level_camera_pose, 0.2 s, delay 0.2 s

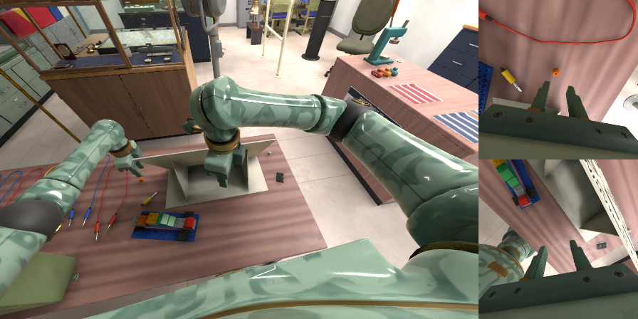R -34 361 230, 0 100 0, 25 0 97, 44. L -413 551 373, 0 100 0, -20 0 98, 33. Base. Camera 614, 0 79 62, 100 0 0
R492590308500600500525500597044 L397638343500600500480500598033 B500500500

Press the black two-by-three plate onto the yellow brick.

R492590307 L393641340
